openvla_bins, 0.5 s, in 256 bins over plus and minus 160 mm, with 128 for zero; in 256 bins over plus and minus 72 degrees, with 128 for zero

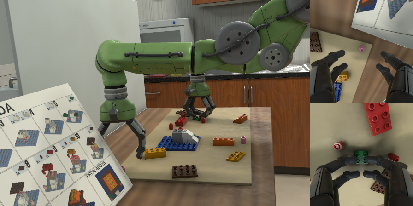R 186 60 1379, 8 98 20, -79 -6 61, 17, tips 18 -16 131, 18 16 131, -18 11 129, -18 -11 129. L -88 133 892, 8 98 20, -100 7 5, 84, tips 19 53 147, 18 -47 147, -18 -44 146, -18 47 147. Base. Camera 366, -8 -98 -20

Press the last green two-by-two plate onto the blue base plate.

123 108 107 126 108 124 4 128 128 128 128 128 129 128 128 128 128 128 128 128 128 128 128 128 128 96 128 117 128 128 142 128 128 137 128 128 114 128 128 128 128
